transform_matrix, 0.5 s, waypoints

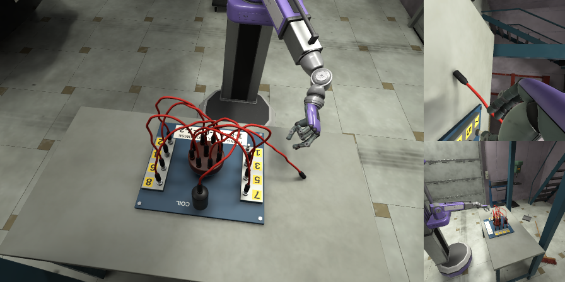R 746 173 116, 41 -64 -65, 87 48 7, 27, tips 15 27 122, 24 68 123, 6 69 123, -8 31 79, -18 32 70. Base. Camera 1277 -67 823, -57 -5 -82, -12 99 2
matrix: -0.268 0.873 0.406 0.746 0.597 0.482 -0.642 0.173 -0.756 0.070 -0.650 0.116; gripper: 0.027; thumb: 0.015 0.027 0.122; index: 0.024 0.068 0.123; middle: 0.006 0.069 0.123; ring: -0.008 0.031 0.079; little: -0.018 0.032 0.070
base: 0.000 0.000 0.000

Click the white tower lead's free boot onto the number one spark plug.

matrix: 0.080 0.982 0.173 0.804 0.678 0.074 -0.732 0.250 -0.731 0.176 -0.659 0.057; thumb: 0.014 0.027 0.122; middle: 0.006 0.070 0.123; ring: -0.008 0.031 0.078; little: -0.018 0.033 0.071
